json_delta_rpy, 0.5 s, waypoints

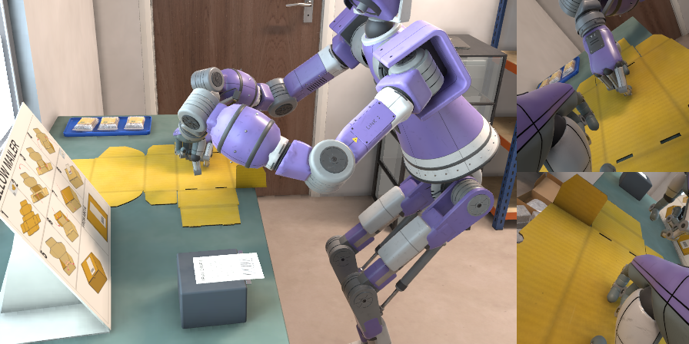R 532 -28 818, 2 -3 -100, 17 98 -2, 28, tips 16 17 107, 16 76 106, 6 44 75, -10 40 66. L 578 142 887, 5 -7 -100, -17 98 -8, 29, tips 17 -17 107, 16 -77 107, 6 -44 74, -10 -40 66. Base. Camera 613 1393 1480, -14 -89 -44, -99 14 2

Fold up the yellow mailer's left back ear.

{"right": {"position": {"x": -0.4, "y": -1.6, "z": -15.4}, "rotation": {"roll": -1.4, "pitch": 0.8, "yaw": -0.3}, "grip": 0.40, "thumb": {"thumb_x": 1.0, "thumb_y": -4.1, "thumb_z": 0.0}, "index": {"index_x": -3.0, "index_y": 13.7, "index_z": 5.1}, "middle": {"middle_x": 0.0, "middle_y": -0.2, "middle_z": -0.1}, "ring": {"ring_x": 0.0, "ring_y": 0.0, "ring_z": -0.7}}, "left": {"position": {"x": 77.7, "y": 41.2, "z": -50.9}, "rotation": {"roll": 0.4, "pitch": -9.5, "yaw": 0.2}, "thumb": {"thumb_x": 0.1, "thumb_y": -0.1, "thumb_z": 0.0}, "index": {"index_x": -0.1, "index_y": -0.2, "index_z": 0.3}, "middle": {"middle_x": 0.0, "middle_y": 0.0, "middle_z": -0.7}, "ring": {"ring_x": 0.0, "ring_y": 0.0, "ring_z": 0.1}}, "base": {"forward": 0.0, "left": -0.1, "turn_left": 0.0}}
